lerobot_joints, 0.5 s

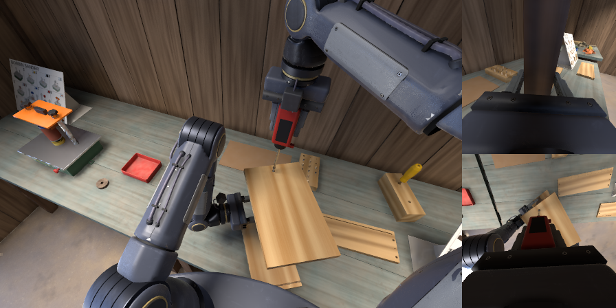R joints -37 26 2 69 -17 97 48, 421 -27 517, 1 1 -100, -17 -99 -1, 42. L joints -14 77 -25 118 -62 -99 -8, 406 -23 172, 37 -93 -1, -93 -37 0, 60. Torso joints 589. Base. Head 12 49. Camera 47 16 840, 64 13 -76, 21 -98 0
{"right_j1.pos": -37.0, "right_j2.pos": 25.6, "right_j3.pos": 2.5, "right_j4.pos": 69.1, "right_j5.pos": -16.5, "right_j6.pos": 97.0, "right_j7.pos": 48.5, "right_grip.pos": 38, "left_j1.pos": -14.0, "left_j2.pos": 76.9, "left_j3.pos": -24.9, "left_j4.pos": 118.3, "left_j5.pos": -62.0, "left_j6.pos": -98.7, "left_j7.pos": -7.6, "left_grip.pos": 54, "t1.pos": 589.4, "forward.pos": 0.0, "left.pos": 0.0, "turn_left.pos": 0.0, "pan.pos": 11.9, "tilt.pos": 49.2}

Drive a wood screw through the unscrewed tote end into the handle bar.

{"right_j1.pos": -36.8, "right_j2.pos": 25.9, "right_j3.pos": 2.2, "right_j4.pos": 70.6, "right_j5.pos": -16.7, "right_j6.pos": 95.8, "right_j7.pos": 48.9, "right_grip.pos": 29, "left_j1.pos": -13.9, "left_j2.pos": 76.7, "left_j3.pos": -24.8, "left_j4.pos": 118.4, "left_j5.pos": -62.0, "left_j6.pos": -98.6, "left_j7.pos": -6.8, "left_grip.pos": 45, "t1.pos": 588.7, "forward.pos": 0.0, "left.pos": 0.0, "turn_left.pos": 0.0, "pan.pos": 11.9, "tilt.pos": 49.2}
